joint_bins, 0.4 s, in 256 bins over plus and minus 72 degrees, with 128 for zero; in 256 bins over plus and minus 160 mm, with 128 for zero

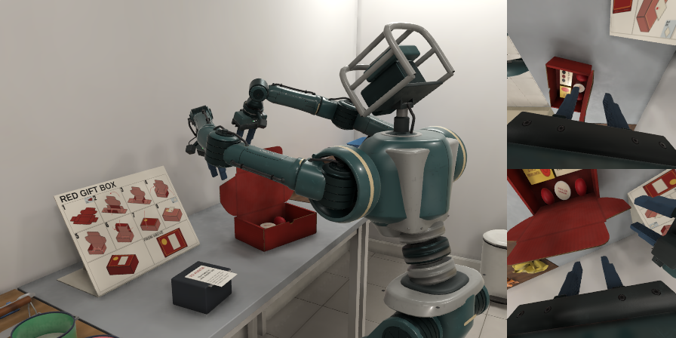R joints 111 -8 -85 43 81 -90 52, 613 54 1115, 45 -1 -89, 2 100 0, 36. L joints 104 26 -94 53 113 -92 -63, 599 171 1025, -1 -28 -96, 100 -2 0, 45. Torso joints 331. Base. Camera -602 1022 1390, 75 -62 -23, -64 -76 -2

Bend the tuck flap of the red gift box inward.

123 131 126 137 125 131 134 83 123 129 124 136 127 138 132 84 128 128 128 128
